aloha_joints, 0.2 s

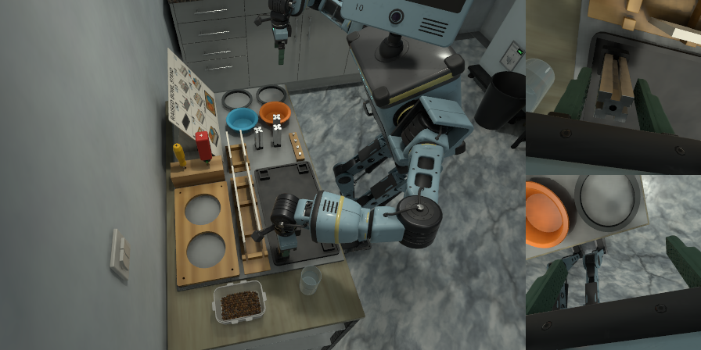R joints 126 67 -77 119 -76 106 -126, 414 -326 1054, 1 0 -100, 0 -100 0, 110. L joints 133 67 -115 92 96 -80 28, 507 454 909, 0 0 -100, 8 -100 0, 48. Torso joints 404. Base. Camera 600 867 1858, -5 -59 -81, -99 11 -2
[2.329, 1.164, -2.011, 1.610, 1.676, -1.395, 0.490, 0.43, 2.199, 1.169, -1.350, 2.070, -1.334, 1.853, -2.200, 1.00, 0.404, 0.000, 0.000, 0.000]

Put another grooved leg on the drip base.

[2.390, 1.165, -2.024, 1.617, 1.699, -1.436, 0.491, 0.43, 2.200, 1.170, -1.349, 2.071, -1.334, 1.854, -2.201, 1.00, 0.404, 0.000, 0.000, 0.000]
